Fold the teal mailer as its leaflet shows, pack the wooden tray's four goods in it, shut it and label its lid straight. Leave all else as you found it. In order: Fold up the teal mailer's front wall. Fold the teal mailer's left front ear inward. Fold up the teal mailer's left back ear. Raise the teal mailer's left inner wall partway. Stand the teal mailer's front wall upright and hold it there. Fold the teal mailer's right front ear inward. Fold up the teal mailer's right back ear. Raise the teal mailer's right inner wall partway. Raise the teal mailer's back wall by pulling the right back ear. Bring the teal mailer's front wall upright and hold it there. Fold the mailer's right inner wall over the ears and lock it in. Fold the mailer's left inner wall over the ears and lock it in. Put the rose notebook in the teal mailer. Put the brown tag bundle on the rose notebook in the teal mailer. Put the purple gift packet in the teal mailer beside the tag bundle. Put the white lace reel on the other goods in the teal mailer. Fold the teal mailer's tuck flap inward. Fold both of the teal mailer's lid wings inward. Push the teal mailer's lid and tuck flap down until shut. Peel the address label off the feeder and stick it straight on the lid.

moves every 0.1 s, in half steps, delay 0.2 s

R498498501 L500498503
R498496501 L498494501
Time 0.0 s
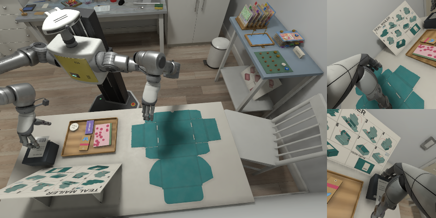C559 R347680320500600500480500402103t509490633i525612635m507613635r489613631e268631372 L481663349500600500520500598104t509510633i525388635m507387635r489387631e512676428

R498488504e502492499 L497488503e500488500
R498476504e502480499 L497476503e500478500
R498466504e503470497 L498466504e500470500
R498460501e503462497 L498458504e500462500
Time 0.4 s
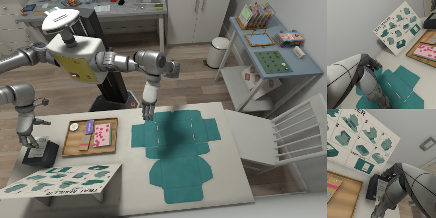C559 R347678320500600500480500402103t509490633i525612635m507613635r489613631e268630372 L481661349500600500520500598104t509510633i525388635m507387635r489387631e512675428

R498452501e504456499 L500450503e500454500
R498446501e503454500 L498446501e500450497
R498448504e503456500 L497448503e500452497
R498454504e503458500 L497452503e499456498
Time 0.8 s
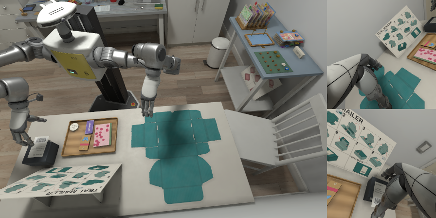C559 R347669320500600500480500402103t509490633i525612635m507613635r489613631e268622372 L482652349500600500520500598104t509510633i525388635m507387635r489387631e512667427

R500460503e503464497 L498460504e500462500
R498458501e503464497 L500460503e500460500
R498460501e503462497 L498460501e500460500
R497458503e502460499 L497456503e500458500
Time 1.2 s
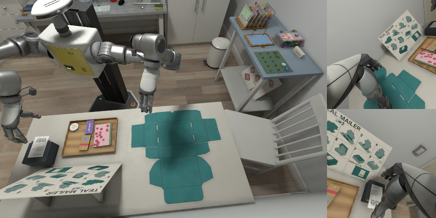C559 R347659320500600500480500402103t509490633i525612635m507613635r489613631e268613372 L481642349500600500520500598104t509510633i525388635m507387635r489387631e512657427

R498456504e503460497 L498454504e500456500
R498454504e503458497 L498452504e500456500
R500454503e503456497 L498454504e500456500
R498454501e503456497 L497456503e500456500
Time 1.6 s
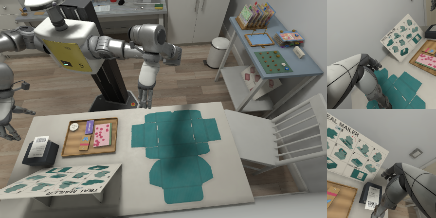C559 R347650320500600500480500402103t509490633i525612635m507613635r489613631e268604372 L482633349500600500520500598104t509510633i525388635m507387635r489387631e512648427

R498452501e503456497 L498452501e500454500
R498454504e502458499 L498452501e500454500
R498456504e502458499 L498454504e500456500
R497456503e503458497 L498456504e500458500
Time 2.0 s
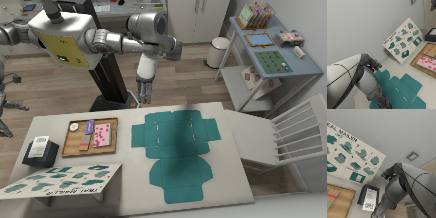C559 R347640320500600500480500402103t509490633i525612635m507613635r489613631e268594372 L482623349500600500520500598104t509510633i525388635m507387635r489387631e512638427

R498452501e503456497 L498452504e500454500
R500452503e503456497 L497452503e500454500
R498456504e503458497 L497456503e500456500
R498464504e502462496 L498462504e500462503
